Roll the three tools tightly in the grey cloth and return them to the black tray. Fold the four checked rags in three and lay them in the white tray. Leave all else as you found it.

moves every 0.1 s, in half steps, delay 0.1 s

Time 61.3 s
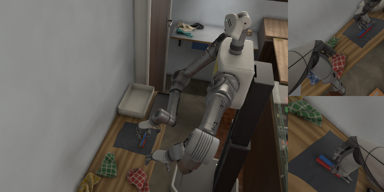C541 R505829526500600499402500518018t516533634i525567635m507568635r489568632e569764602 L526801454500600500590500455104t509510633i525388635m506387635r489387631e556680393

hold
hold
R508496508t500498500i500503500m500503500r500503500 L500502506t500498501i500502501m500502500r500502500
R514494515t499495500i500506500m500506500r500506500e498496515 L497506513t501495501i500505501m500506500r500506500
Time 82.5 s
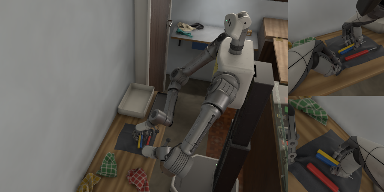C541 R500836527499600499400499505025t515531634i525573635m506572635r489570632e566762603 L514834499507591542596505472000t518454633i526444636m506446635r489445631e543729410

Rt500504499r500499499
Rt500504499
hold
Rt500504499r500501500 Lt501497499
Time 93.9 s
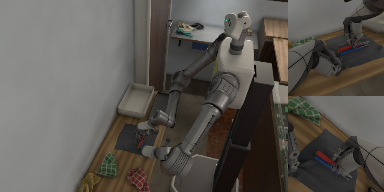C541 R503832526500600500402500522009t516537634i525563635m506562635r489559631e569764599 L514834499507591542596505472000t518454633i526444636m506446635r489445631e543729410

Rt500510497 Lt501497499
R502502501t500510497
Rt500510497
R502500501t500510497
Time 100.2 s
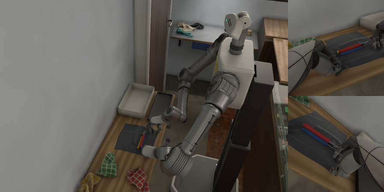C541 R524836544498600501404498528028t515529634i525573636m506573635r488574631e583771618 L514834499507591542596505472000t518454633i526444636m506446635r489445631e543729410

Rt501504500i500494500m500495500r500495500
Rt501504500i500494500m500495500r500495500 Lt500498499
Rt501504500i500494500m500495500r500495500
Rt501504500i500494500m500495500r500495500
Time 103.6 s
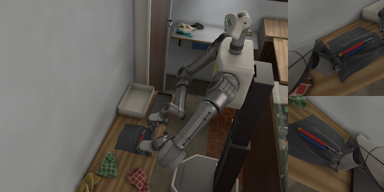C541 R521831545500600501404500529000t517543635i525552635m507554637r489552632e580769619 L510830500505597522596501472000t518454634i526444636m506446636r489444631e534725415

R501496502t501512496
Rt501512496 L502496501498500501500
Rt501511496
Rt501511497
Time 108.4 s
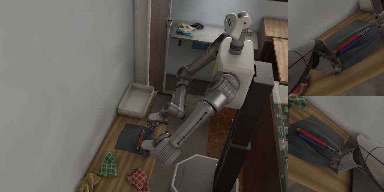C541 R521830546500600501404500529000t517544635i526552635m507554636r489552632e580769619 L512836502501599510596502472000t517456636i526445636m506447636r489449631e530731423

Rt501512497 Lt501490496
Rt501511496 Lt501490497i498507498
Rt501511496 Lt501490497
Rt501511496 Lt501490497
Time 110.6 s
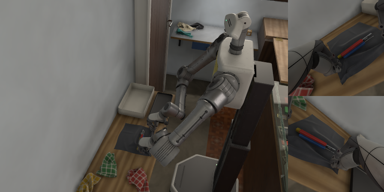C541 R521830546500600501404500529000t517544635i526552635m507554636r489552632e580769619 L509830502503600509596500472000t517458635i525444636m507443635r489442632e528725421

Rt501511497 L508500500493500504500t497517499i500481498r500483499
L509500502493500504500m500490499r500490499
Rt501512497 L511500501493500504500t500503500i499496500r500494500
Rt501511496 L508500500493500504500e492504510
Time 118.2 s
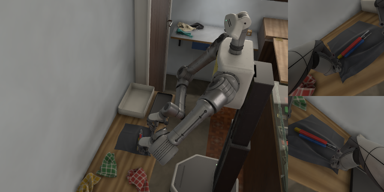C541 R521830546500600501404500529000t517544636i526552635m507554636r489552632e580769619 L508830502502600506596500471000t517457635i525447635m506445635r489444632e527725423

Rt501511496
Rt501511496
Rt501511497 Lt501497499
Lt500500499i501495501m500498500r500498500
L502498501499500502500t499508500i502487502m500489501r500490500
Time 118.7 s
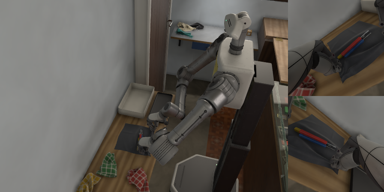C541 R521830546500600501404500529000t517544636i526552635m507554636r489552632e580769619 L508830502502600506596500471000t517458635i525447635m506445635r489444632e527725423

Rt501511496 L503498503t497517499i502480502m500486500r500483500
Rt501511496 L503500503497500503500t497519499i501480500m500484499r500481500
Rt501511496 L503500503497500503500t498513499i499483499m500486500
Rt501512497 L503500503497500503500i499491498
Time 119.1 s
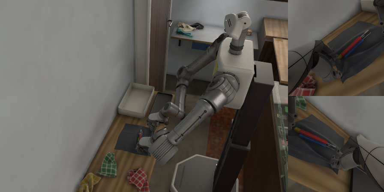C541 R521830546500600501404500529000t517544635i526552635m507554636r489552632e580769619 L508830502500600505596501471030t514474634i526428637m506429635r489425632e527726423

Rt501512497 L503502503495498503500t500501500
Rt501512497 L503502503m500499500
Rt501511496 L503502503497500503500t500499500i499501500
Rt501511496 L503502503
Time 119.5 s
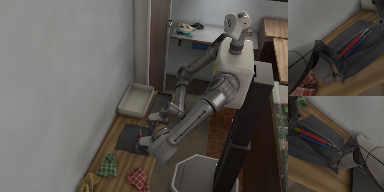C541 R521830546500600501404500529000t517544636i526552635m507554637r489552632e580769619 L508831502498600502596502472039t514477634i525422635m506422635r489422632e526728425

Rt501511496 L504504501
Rt501511497 L502506501
L502508501
L502512501
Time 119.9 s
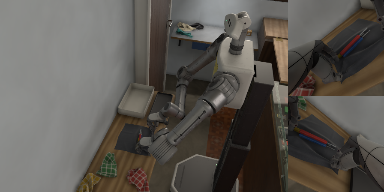C541 R521830546500600501404500529000t517544636i526552635m507554636r489552632e580769619 L508833502498600501596503472038t514477634i524423636m506422635r489422632e527729426

Rt501511496 L502514501
Rt501511496 L502514501e496506509
Rt501511496 L502512501
Rt501511497 L502508501
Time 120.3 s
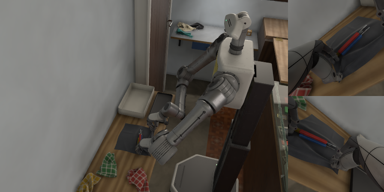C541 R521830546500600501404500529000t517544635i526552635m507554636r489552632e580769619 L508836502498600501596503472038t514477634i524423636m506422635r489422632e527731427

L500504500
Rt501512497
Rt501511496
Rt501511496 Lt500499500
Rt501511496
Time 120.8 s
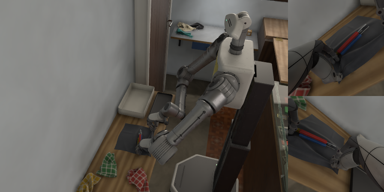C541 R521830546500600501404500529000t517544635i526552635m507554636r489552632e580769619 L508837502498600501596502472038t514477634i524423636m506422635r489422632e527731427

Rt501511497 Lt500497500i500504500m500503500r500504500
Lt501494500i500505500m500505500r500506500
Rt501512497 L498502501t502491500i500506500m500505500r500506500
Rt501511496 L496502501t501495500i500505500m500505500r500505500
Rt501511496 L497502503t501495500m500505500
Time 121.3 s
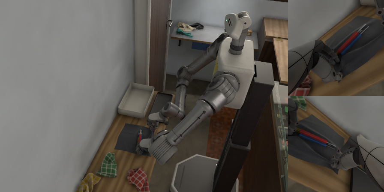C541 R521830546500600501404500529000t517544636i526552635m507554637r489552632e580769619 L508837502498600501596502472031t514474634i524428636m506427635r489428632e527731427

Rt501511496 L497502503t501496500m500503500
Rt501511497 L496502501t501495500
L496502501t500495499i500504499m500501500r500504500
Rt501512497 Lt501491498i500506499m500503499r500507500
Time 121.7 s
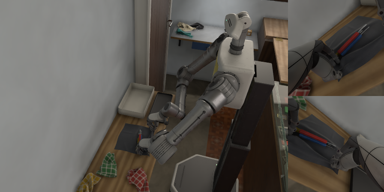C541 R521830546500600501404500529000t517544635i526552635m507554636r489552632e580769619 L507837503498600501596502472024t515472635i524431636m506431635r489431632e526731427

Rt501511496 Lt501488497i500508498m500504499
Rt501511496 Lt501490498
Rt501511496 Lt500496499i500502500r500502500
Rt501511497 Lt499501500r500502500
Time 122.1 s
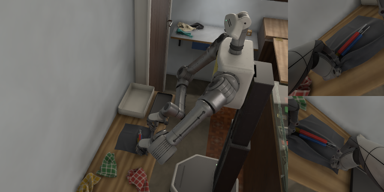C541 R521830546500600501404500529000t517544635i526552635m507554636r489552632e580769619 L507837503498600501596502472007t517460632i524439634m506435634r489437632e526731428

Lt499503501r500502500
Rt501512497
Rt501511496 Lt499503501i500499500r500501500
Rt501511496 Lm500501501
Rt501511496 Lt499501500r500501500
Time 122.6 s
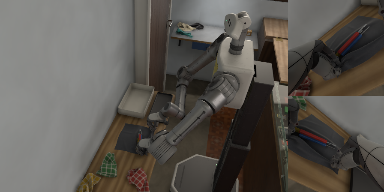C541 R521830546500600501404500529000t517544635i526552635m507554636r489552632e580769619 L507837503498600501596503472009t517462633i524438634m506435634r489440632e527731428

Rt501511497 Lt500496499i500503499m500502499
Rt501512497 Lt500490498i499506499m500503499
Rt501512497 Lt500491498
Rt501511496 Lt500493498i499504499m500503499r500501500
Rt501511496 L501498502t500495499i500504499m500503500r500502500
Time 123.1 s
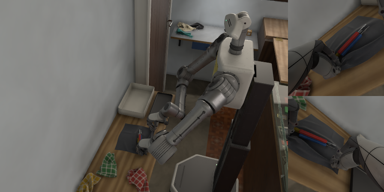C541 R521830546500600501404500529000t517544636i526552635m507554637r489552632e580769619 L507837503498600501596503472000t518456632i524442634m506438634r489441632e527731428

Rt501511496 Lt500495499r500502500
Rt501511497 L501498502t500494498i500505499m500502500r500502500
Lt500493497i499506498m500503499r500503500
Lt500493498
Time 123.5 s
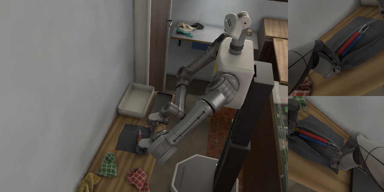C541 R521830546500600501404500529000t517544635i526552635m507554636r489552632e580769619 L507837503498600501596503472000t518455632i525442634m506440634r489443632e526731428

L501498502t500494498
Rt501511496 Lt500494498
Rt501511496 Lt500493498i499507498m500502500
Rt501511496 Lt500493498
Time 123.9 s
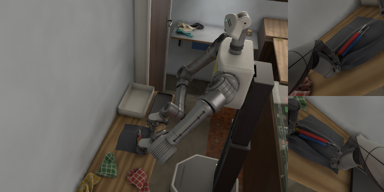C541 R521830546500600501404500529000t517544635i526552635m507554636r489552632e580769619 L506837503498600501596503472000t518455632i525442635m506443633r489445632e526731428

Rt501512497 Lt500493498r500501500
Rt501512497 Lt500492497
Rt501512497 L502494499t500492497i498507497m500502499r500502500
Rt501511496 L502490499502500499500t500492497
Rt501511496 L500484500504500499500t500492497
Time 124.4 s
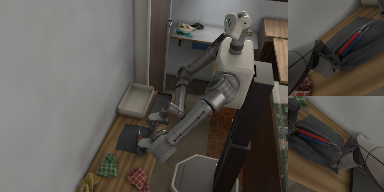C541 R521830546500600501404500529000t517544636i526552635m507554637r489552632e580769619 L506836503498600501596503472000t518455632i525443635m506444634r489446632e526731427

Rt501511496 L499478498505500497500t500492497m500501500
Rt501511497 L498476499505500497500t500492497
L498478499505500497500t500492497
L500482500503500497500t500492497
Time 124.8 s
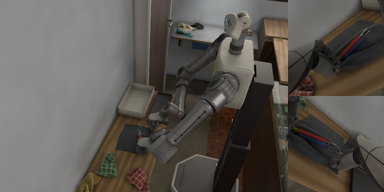C541 R521830546500600501404500529000t517544635i526552635m507554636r489552632e580769619 L506833502500600505596502472000t518455632i524443635m506445634r489447632e527727425

Rt501511496 L500484500503500497500t500493498e494484500
Rt501511496 Lt500493498
Rt501511496 Lt499505502i501499501m500499502r500501500
Rt501511497 Lt500502502i501502501m500501502r500497500
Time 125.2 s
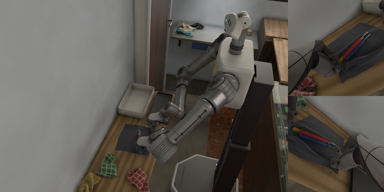C541 R521830546500600501404500529000t517544635i526552635m507554636r489552632e580769619 L505830502502600507596500472000t518454632i524444635m506445634r489447632e526724423

Lt500500502m500501501
Rt501512497 Lt500501501i500499500m500497500r500493500
R503498503494500502500t501511496 L501494504500498500500t499505500i500494500m500493500r500492500
R505500505486500504500t501511496 L500490508500496500500t499508500i500487501m500490500r500491499
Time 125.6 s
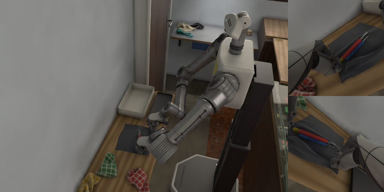C541 R521830546500600501404500529000t517544636i526552635m507554637r489552632e580769619 L505830502502600507596500472000t517456635i525444636m507444635r489444632e526724423

R507502504479498506500t501511496 L499488513498494501500t498510500i500489500m500489500r500491500
R507502504475500509500t501511497 L500486515498492501500t498511500i500490500m500489500r500489500
R508502506473500509500e529502538 L498486517500490500500t498511499i500491499m500489500r500489500
R508502506473500507500 L497486519500488500500t498511499i500489499m500489500r500488500
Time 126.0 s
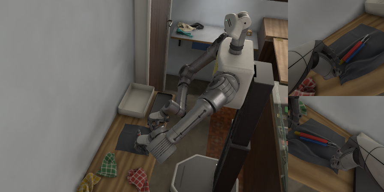C541 R521831546496599487404500529000t517544635i526552635m507554636r489552632e585770625 L505828505502600507597500476020t516467635i525431636m507431635r489431631e525724425

R508502506475500507500t501511496 L497488519498488501500t499508500m500492500r500491500
R505502505479500508500t501511496 L497492519498490501500t499505500i500495500
R505504505483500507500 L495496522498492501500
R507504504486500504500t501511497 L494498524498492501500
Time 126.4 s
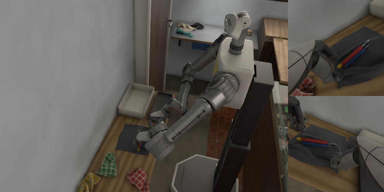C541 R522831546491595470404500529000t517544635i526552635m507554636r488552632e592771632 L504826508501600507599500484042t514478634i525420635m507420635r489419631e523726428

R505502505488500503500 L495500526498490501500
R505502503490500503500 L493502529496490501500
R505502503490500503500 L492502531494490502500e482514540
R505502503490500503500 L491502529494490502500e481512544
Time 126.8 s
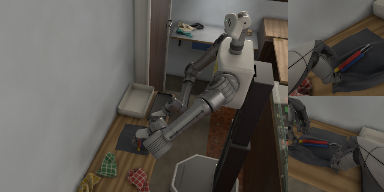C541 R523832546489592462404500529000t517544636i526552635m507554636r489552632e596772634 L502826514501600505600500491043t514479634i525419635m507419635r489419631e521730434

R505502503493500504500 L491502527494490502500
R505502503495500503500 L493502527496492501500
R504500501494500502500 L495502522496494501500
Re497496505 L498502515496496501500
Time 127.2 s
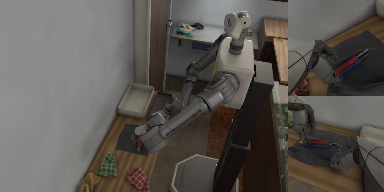C541 R523833546487589457404500529000t517544636i526552635m507554637r488552632e599772635 L500827520500600502600500499043t514479634i525419635m507419635r489419631e518733442

R502500501 L500500508
L501498504
L502498501500500500500
hold
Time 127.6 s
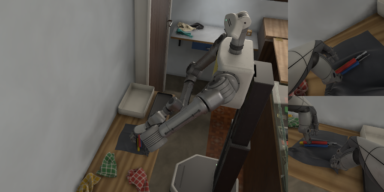C541 R524833546487588455404500529000t517544636i526552635m507554637r489552632e599772636 L499828522500600500600500501043t514479634i525419635m507419635r489419631e517734445

Lt500499500m500501500r500501500
L502502501t501496500i500504500m500504500r500504500
L502506501i500505500m500505500r500505500
L503510503t500499500i499500500m500501500
L505512503t500495499i499502499m500501499
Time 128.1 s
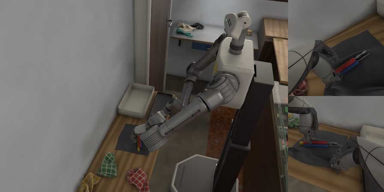C541 R524833546487589455404500529000t517544636i526552635m507554637r489552632e599772636 L499829522500600500600500500036t514476634i525423635m507423635r489423631e518734446

L505514503t500499500i500501500m500501500
L504514501t500498500
L502512501t500494499i500504500m500503500
L502512499t500501500i500500501m500499500
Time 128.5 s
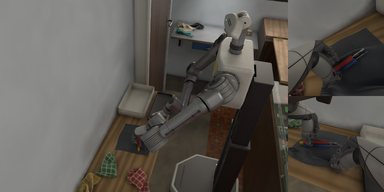C541 R524833546487589455404500529000t517544636i526552635m507554637r489552632e599772636 L500832523500600500600500500033t515473634i525424635m507424635r489424631e519737447

L502512499m500499500e498504509
L502510501i500499500m500499500
L502508501
L502506499
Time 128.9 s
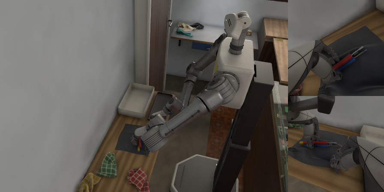C541 R524833546487589455404500529000t517544636i526552635m507554637r489552632e599772636 L500835523500600500600500501034t514474634i525425635m507424635r489424631e519738448

hold
hold
hold
Lt500498500i500503500m500502500r500503500
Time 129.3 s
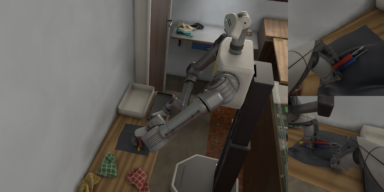C541 R524833546487589455404500529000t517544636i526552635m507554637r488552632e599772636 L500836522500600500600500500034t514475634i525425635m507424635r489424631e519739448

Lt501496500i500505500m500505500r500505500
Li500505500r500505500
Lt500497500i500504500m500505500r500504500
Lt500497500
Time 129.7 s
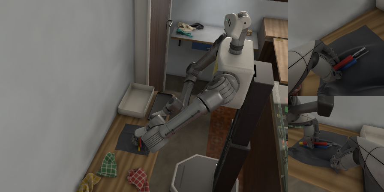C541 R524833546487589455404500529000t517544636i526552635m507554637r489552632e599772636 L500836522500600500600500500026t515471634i525429636m507429635r489429631e519739448

Lt500499500m500500499r500504500
L502500501t500496499i500503499m500500499r500504500
Lt500496499
Lt500494499i500504499m500502500r500501500
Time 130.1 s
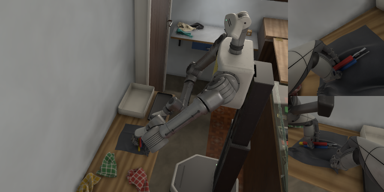C541 R524833546487589455404500529000t517544636i526552635m507554637r488552632e599772636 L500836523500600500600500500025t515471634i525430635m507429635r489433631e519739448

Lt500494499
Lt500494499
Lt500495499
Lt500495499
Lt500495499
Lt500495499
Lt500495499
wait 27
Lr500501500
Lt501494499
hold
Lr500502499
Lt501495499i499503499
hold
